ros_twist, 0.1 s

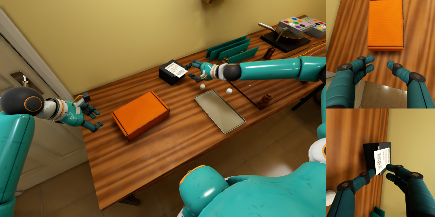R 606 -340 112, 85 19 -50, 49 10 87, 24, tips 0 -21 145, 12 20 146, -12 20 146. L 540 165 166, 16 -41 -90, -99 -6 -15, 28, tips 0 23 145, 12 -22 146, -12 -22 147. Base. Camera 164 101 631, 49 -30 -82, -54 -84 -1

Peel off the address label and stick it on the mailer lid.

right_twist: {linear: {x: 0.035, y: 0.026, z: -0.020}, angular: {x: 0.00, y: 0.00, z: 0.04}}
right_gripper: {position: 0.025}
right_thumb: {thumb_x: 0.000, thumb_y: 0.000, thumb_z: 0.000}
right_index: {index_x: 0.000, index_y: 0.000, index_z: 0.000}
right_middle: {middle_x: 0.000, middle_y: 0.000, middle_z: 0.000}
left_twist: {linear: {x: 0.000, y: 0.000, z: 0.000}, angular: {x: 0.00, y: 0.00, z: 0.00}}
left_gripper: {position: 0.028}
left_thumb: {thumb_x: 0.000, thumb_y: 0.000, thumb_z: 0.000}
left_index: {index_x: 0.000, index_y: 0.000, index_z: 0.000}
left_middle: {middle_x: 0.000, middle_y: 0.000, middle_z: 0.000}
cmd_vel: {linear: {x: 0.000, y: 0.000}, angular: {z: 0.00}}
